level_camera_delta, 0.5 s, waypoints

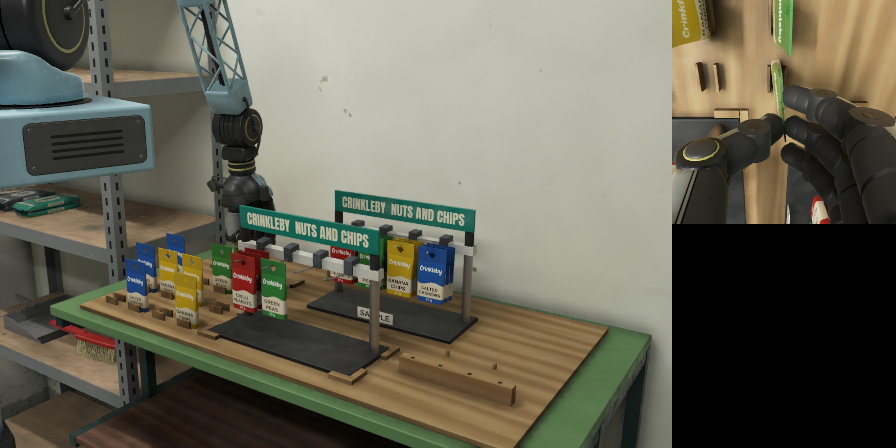R -193 474 1533, 6 99 9, 56 -11 82, 0, tips 0 -11 176, 30 7 178, 0 10 179, -30 8 177. Camera 614, 0 26 96, 100 0 0

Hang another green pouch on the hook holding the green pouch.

R461435444503502498501t500505498i500498499m500496499r500500500
